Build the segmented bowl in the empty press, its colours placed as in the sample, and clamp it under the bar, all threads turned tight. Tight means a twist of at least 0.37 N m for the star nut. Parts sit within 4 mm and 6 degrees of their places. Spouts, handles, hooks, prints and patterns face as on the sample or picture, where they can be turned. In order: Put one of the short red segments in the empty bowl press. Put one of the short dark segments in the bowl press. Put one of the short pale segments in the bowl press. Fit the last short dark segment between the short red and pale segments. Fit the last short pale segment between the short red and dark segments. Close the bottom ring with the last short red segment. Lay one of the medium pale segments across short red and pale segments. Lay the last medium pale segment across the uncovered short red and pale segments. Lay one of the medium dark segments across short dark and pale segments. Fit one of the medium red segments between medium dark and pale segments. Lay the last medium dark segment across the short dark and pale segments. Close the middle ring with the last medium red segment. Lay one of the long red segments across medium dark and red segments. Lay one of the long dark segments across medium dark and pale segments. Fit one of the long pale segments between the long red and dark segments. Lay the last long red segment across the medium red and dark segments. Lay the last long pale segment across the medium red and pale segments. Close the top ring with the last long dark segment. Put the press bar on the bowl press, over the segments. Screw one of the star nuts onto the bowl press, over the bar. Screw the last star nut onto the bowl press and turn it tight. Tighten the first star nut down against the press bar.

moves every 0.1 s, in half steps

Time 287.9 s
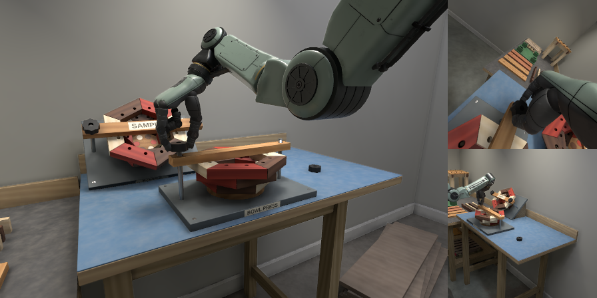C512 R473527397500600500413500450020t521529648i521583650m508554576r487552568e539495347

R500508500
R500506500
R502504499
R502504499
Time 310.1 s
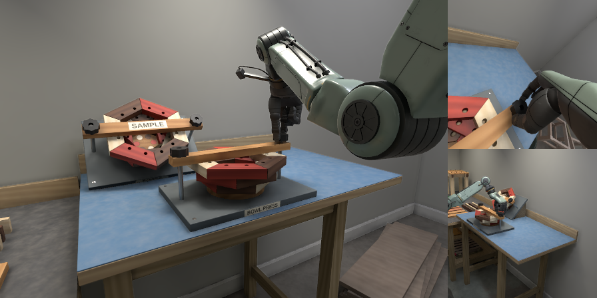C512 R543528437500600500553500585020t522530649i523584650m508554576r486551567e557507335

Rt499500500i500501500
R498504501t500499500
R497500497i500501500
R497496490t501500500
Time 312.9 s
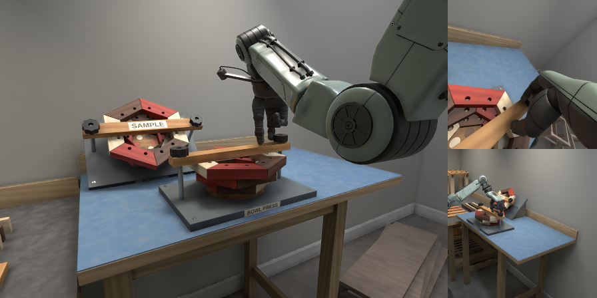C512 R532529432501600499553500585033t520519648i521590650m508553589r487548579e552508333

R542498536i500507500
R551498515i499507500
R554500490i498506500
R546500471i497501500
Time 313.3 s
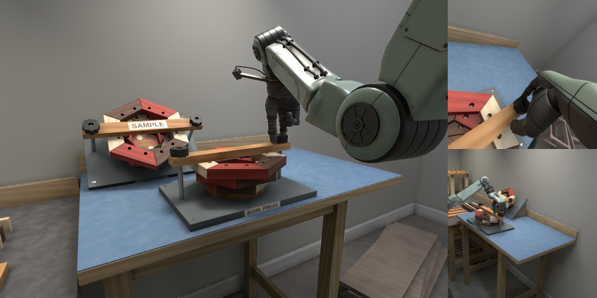C512 R542529434500600499553500585038t520519648i521600650m508553589r487548579e556508334

R526500456
R503502449i498496500
R475502456i500496500
R456502471i501495500
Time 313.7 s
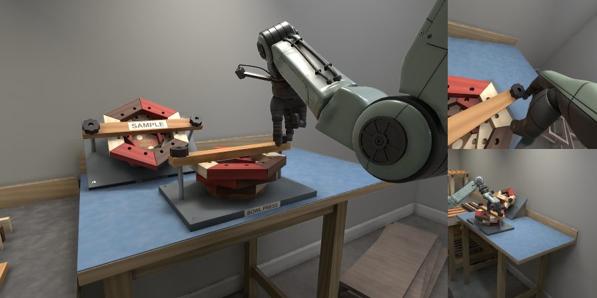C512 R541529423500600500554500584038t520519648i518599650m508553589r487548579e558512326

R448500496i502494500
R442500521i502495500
R454502545
R480506558i501505500
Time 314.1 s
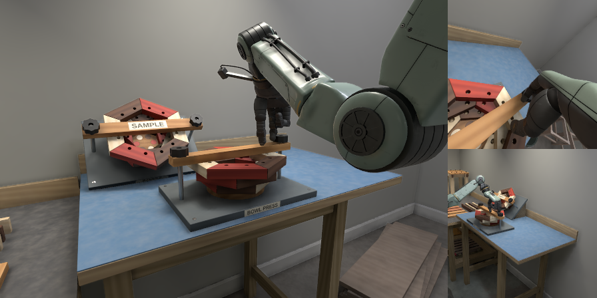C512 R531529428501600500553500585032t520519648i520588650m508553589r487548579e553509329

R511504555i500507500
R535500544i499508500
R549498522i499509500
R556500506
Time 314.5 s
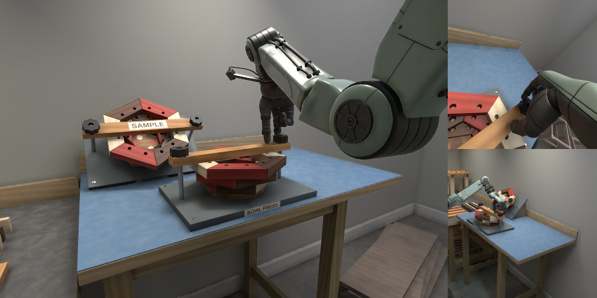C512 R538529435500600499553500585037t520519648i521598650m508553589r487548579e554507335

R545500505i498503500
R523500512
R507498512i499496500
R499500506i500494500
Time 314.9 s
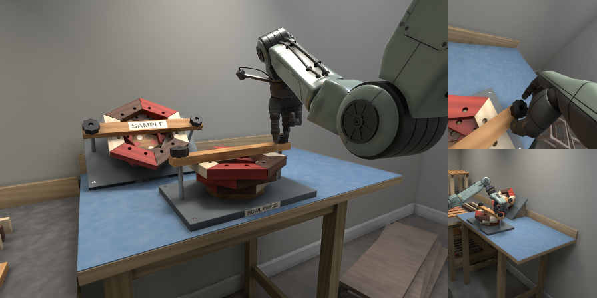C512 R543529437500600499553501585037t520519648i519597650m508553589r487548579e557507336

hold
hold
R499498496
R497500490
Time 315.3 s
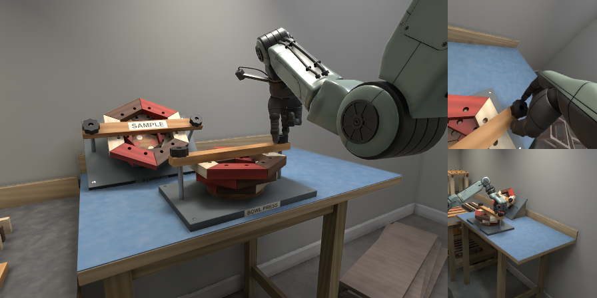C512 R542529436500600500553500585035t520519648i519593650m508553589r487548579e557507335

R505500471
R513500453
R504500445
R486500447
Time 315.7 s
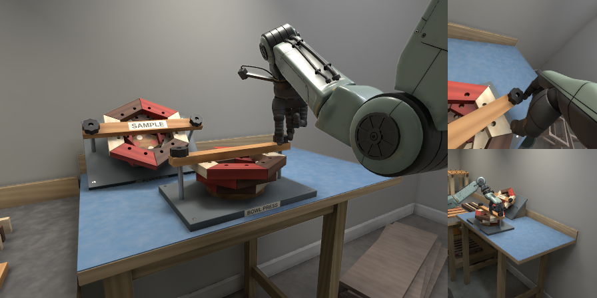C512 R544529427500600500553500585037t520519648i518597650m508553589r487548579e558511328

R463502463i501494500
R448502483i501493500
R444500510i502494500
R451502535
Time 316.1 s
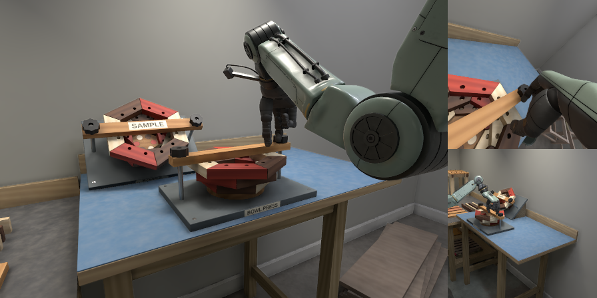C512 R533529424500600500554500584032t520519648i520587649m508553589r487548579e555511327

R473504550i501503501
R500502554i500505501
R525502547i500507501
R543502534i499508501
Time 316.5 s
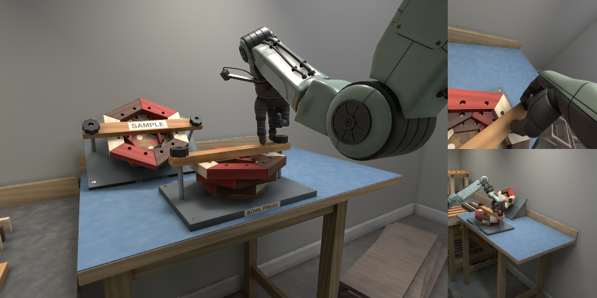C512 R534529434500600499553500585032t520519648i522587650m508553589r487548579e553507334

R553500511i498509500
R557500487i497508500
R544500465i497501499
R522500451
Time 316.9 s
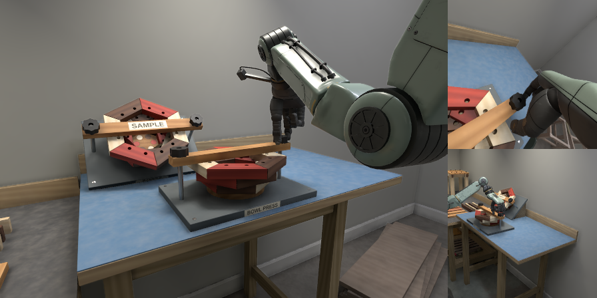C512 R544529431500600500553500585037t520519648i519598650m508553589r487548579e558509332

R495500453i499497500
R472502459i500495500
R457502476i501495500
R446502497i501492500
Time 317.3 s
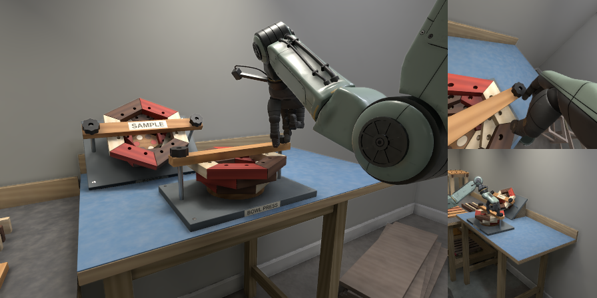C512 R539529422500600500555500584035t520519648i519593650m508553589r487548579e557512325

R444502523i501494500
R453504541
R466504531i500504500
R477502516i500505500
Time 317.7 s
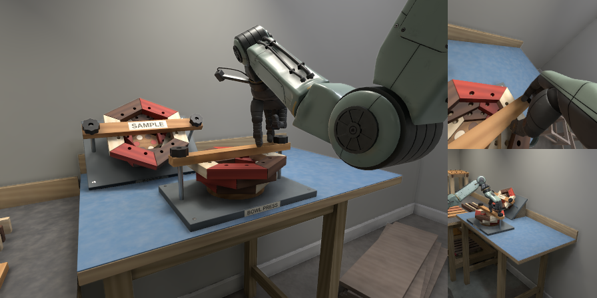C512 R529530428501600499553500585034t520519648i519591650m508553589r487548579e552509330

R493498526i500503500
R509496549
R530498553
R548502541
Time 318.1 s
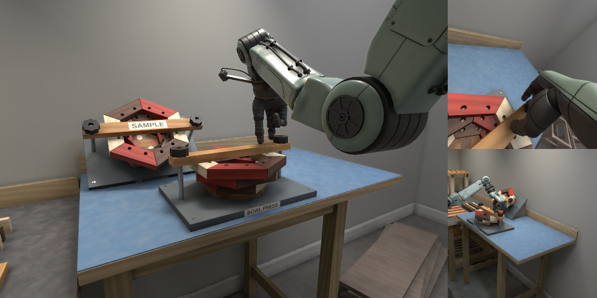C512 R533530437500600499553501585035t520519648i519593650m508553589r487548579e552506337

R558500515
R558498492
R535498489
R510500497
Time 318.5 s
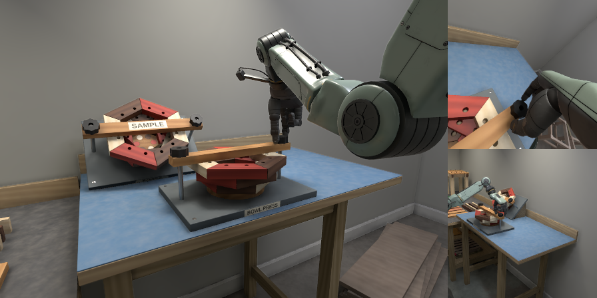C512 R543529437500600500553501585035t520519648i519593650m508553589r487548579e557507336

hold
hold
R500500500500468500500
R502498499500436500500
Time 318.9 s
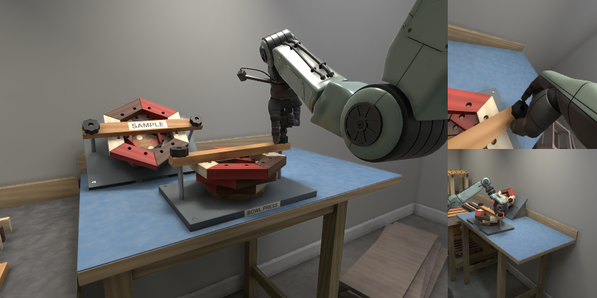C512 R542530437500600499538501592035t520519648i519593650m508553589r487548579e558508334

R503498497501426502500
R502500499501426502500
R500502500500426500500
R500500500500426500500
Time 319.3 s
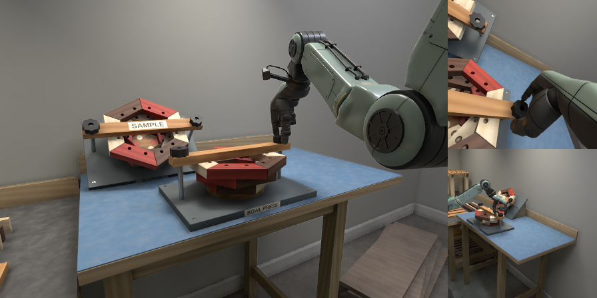C512 R542530437501600499482501598035t520519648i519593650m508553589r487548579e565510332

R501498502501426502500
R503500500500426503500
R502500499500426503500
R500498500498424501500
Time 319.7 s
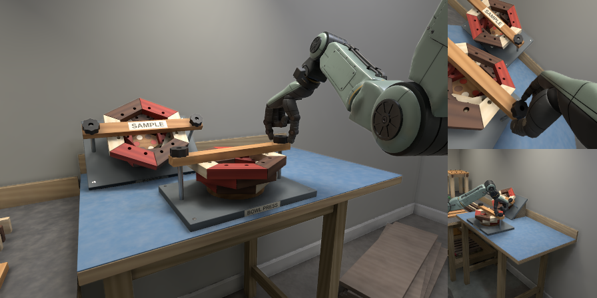C512 R542530437501600500432500573035t520519648i519593650m508553589r487548579e570507338

R501500502498420501500
R501500502498418501500
R500498500498416501500
R500498500500418503500
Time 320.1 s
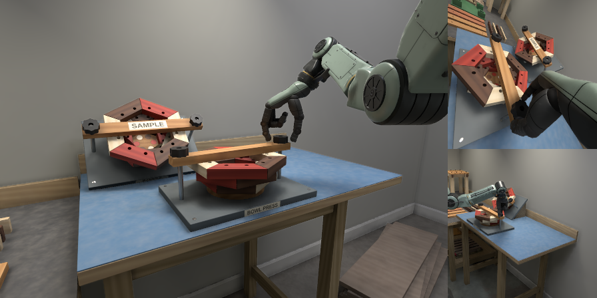C512 R542530437501600500402500518035t520519648i519593650m508553589r487548579e573498352

R500498500500448503500
R500498500500482500500
hold
hold
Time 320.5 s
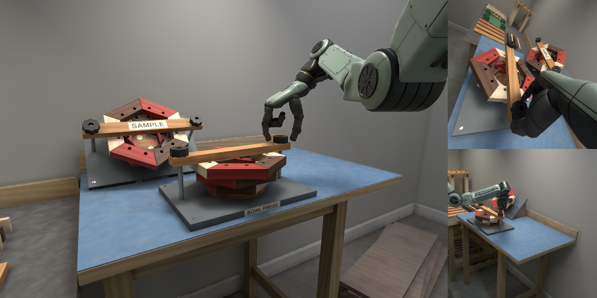C512 R542529437500600501400500502035t520519648i519593650m508553589r487548579e573494358

Rt499501500i500499500
Rt499505500i500495500
hold
Rt500504500i500495500
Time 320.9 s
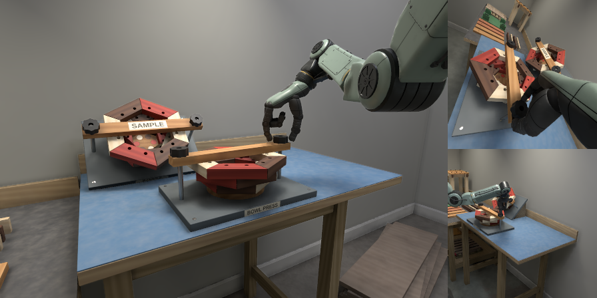C512 R542530437500600501400500503029t519523648i519589650m508553589r487548579e573494358

Rt500504500i500496500
Ri500496500
Rt500503500i500496500
Rt500503500i500496500
Rt500504500i500501500
Ri501495499
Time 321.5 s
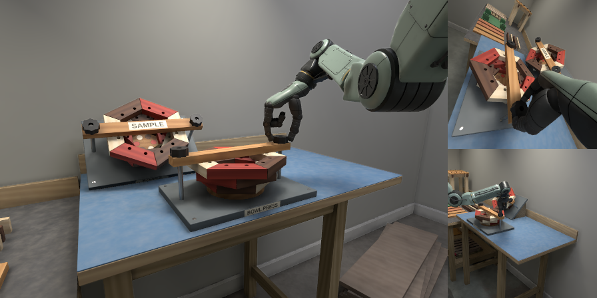C512 R542530437500600501400500503023t519527649i520585650m508553589r487548579e573494358

Rt502519496i503480495m500500498r500501498
Rt504533489i506465488m500500496r500500496
R500500500500502500500t504539486i507461485
R502500499500526500500m500500496r500500496
R502500499500552500500t504539485i507460484m500500496r500500497
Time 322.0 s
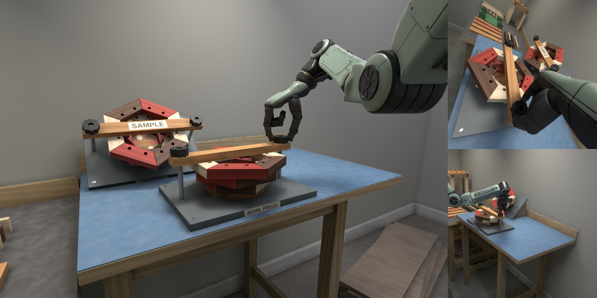C512 R543530437500600500401500511019t519530648i520583650m508553585r487548575e573495356

R500500500500564500500m500500496r500500497
R500500500500566500500m500500496r500500497
R500500500500566500500
R499500498500568500500m500500496r500501497
